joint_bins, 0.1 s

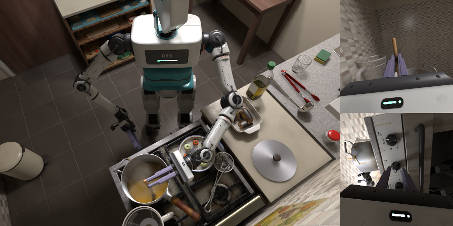R joints 31 52 -105 89 -97 -64 -101, 436 -185 794, 87 49 0, -15 26 -96, 40. L joints 68 16 -71 54 0 30 -113, 708 -74 1130, 46 -87 16, -88 -47 0, 11. Torso joints 399. Base. Camera 864 13 1978, -48 0 -88, 1 100 -1

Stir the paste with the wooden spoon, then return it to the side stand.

128 128 128 128 128 128 128 79 124 140 129 148 128 121 129 1 128 128 128 128
